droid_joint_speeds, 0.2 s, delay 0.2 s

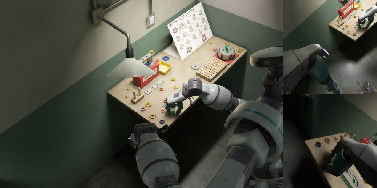R joints 38 13 -31 119 15 -87 9, 601 20 24, 0 0 -100, 87 50 0, 13, tips 21 34 153, 23 82 155, 9 54 93. L joints 69 105 -53 134 84 -58 26, 443 450 234, -25 4 -97, -95 17 25, 119, tips 22 14 152, 30 -130 154, 6 -130 154. Torso joints 477. Base. Camera -94 939 1428, 50 -47 -73, -73 -68 -6

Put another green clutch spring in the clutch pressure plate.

[0.00, 0.00, 0.00, 0.00, 0.00, 0.00, 0.00, 0.96, 0.002, 0.020, 0.000, 0.003, -0.015, 0.000, 0.000, 0.000, 0.000, 0.00, 0.00, 0.00, 0.00, 0.00, 0.00, 0.00, 0.00, 0.000, 0.000, 0.000, 0.000, 0.000, 0.000, 0.000, 0.000, 0.000, 0.000, 0.000, 0.000, 0.00]
